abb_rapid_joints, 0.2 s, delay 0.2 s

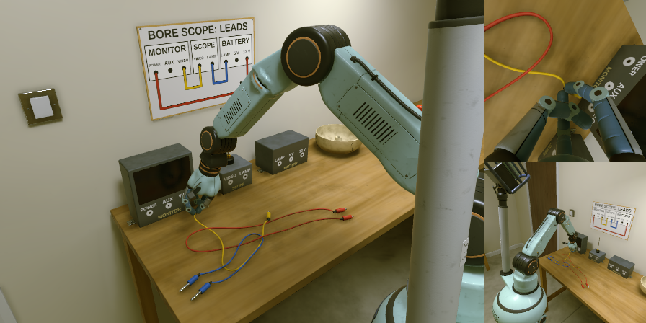R joints -16 39 91 15 25 -3, 574 203 55, 25 22 -94, 96 7 27, 13, tips 0 28 101, 9 2 145, -6 -1 143. Torso joints 271. Base. Camera -180 545 629, 74 -50 -45, -57 -82 -3
MoveAbsJ [-15.6,39.1,91.2,14.8,25.0,-3.2], vmax, fine, tool0;
g_MoveTo 13.1;
Set_thumb [0.0,28.4,101.5];
Set_index [9.0,2.0,144.9];
Set_middle [-5.9,-1.0,142.7];
Set_torso [270.9];
Set_base [0.0,0.0,0.0];

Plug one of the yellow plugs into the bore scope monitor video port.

MoveAbsJ [-14.8,42.2,85.8,15.3,27.4,-3.8], vmax, fine, tool0;
g_MoveTo 0.0;
Set_index [-2.6,-0.6,139.6];
Set_middle [6.8,-2.5,135.8];
Set_base [0.2,0.0,0.0];
